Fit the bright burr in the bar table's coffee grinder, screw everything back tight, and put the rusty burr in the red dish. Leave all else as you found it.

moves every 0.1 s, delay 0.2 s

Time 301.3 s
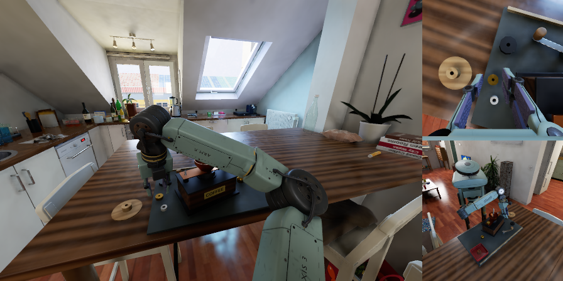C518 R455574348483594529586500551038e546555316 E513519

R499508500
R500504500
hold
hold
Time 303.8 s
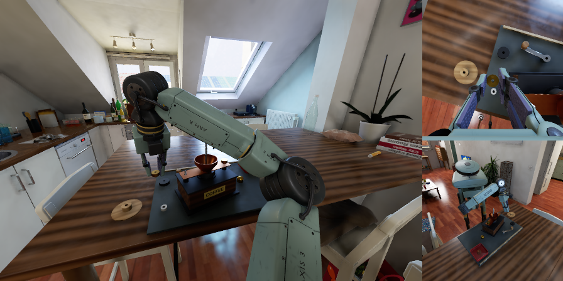C518 R456553348483594529586500551023e541546315 E513519

R536487500500497500500
R544498500500496500500
R545505500500496500500e537509480
R532510499e529506482
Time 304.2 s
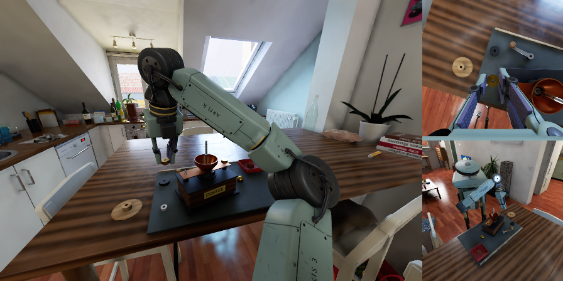C518 R467545347482594529585500553023e544543311 E513519

R518509499e517506490
R507506500
hold
hold
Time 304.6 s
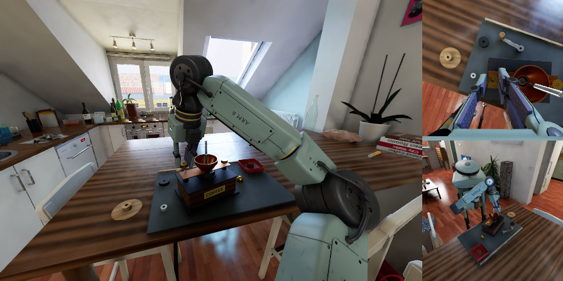C518 R479548347481594528583500555023e556546305 E513519

R500500500
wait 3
R500502499
R500503499
R500503500
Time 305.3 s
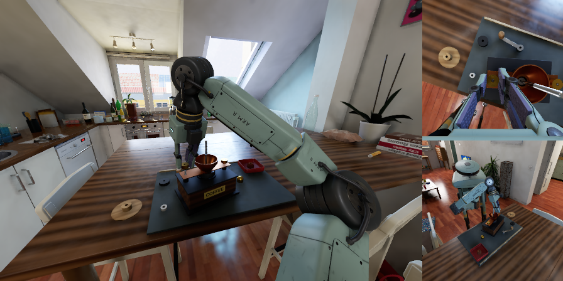C518 R479549347481594528583500555023e557547305 E513519

R500503500
R500504500
R500504500
hold
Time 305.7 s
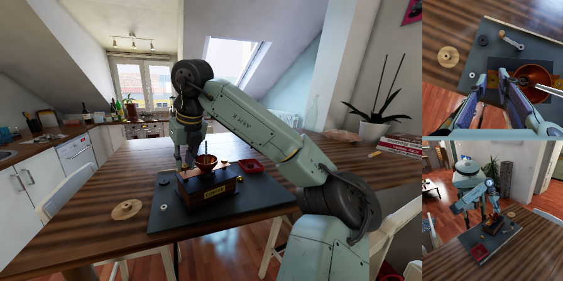C518 R479550347481594528583500555023e557548305 E513519

hold
hold
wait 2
R500503500
R500507500500499500510
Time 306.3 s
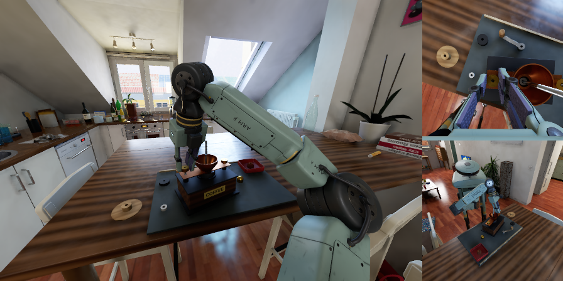C518 R479551347481594528583500555023e558548305 E513519

R500506500500499500509
hold
hold
hold
